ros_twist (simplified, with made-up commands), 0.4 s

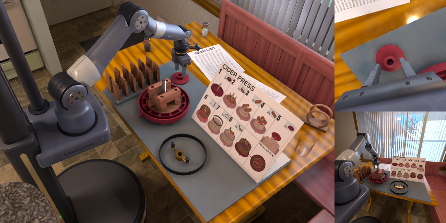R 638 159 810, 0 0 -100, 1 -100 0, 54. Base. Camera -15 -916 1862, 32 60 -73, 88 -48 0

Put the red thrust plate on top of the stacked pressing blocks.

twist: {linear: {x: 0.001, y: 0.000, z: -0.036}, angular: {x: 0.00, y: 0.00, z: -0.02}}
gripper: {position: 0.054}
cmd_vel: {linear: {x: 0.000, y: 0.000}, angular: {z: 0.000}}
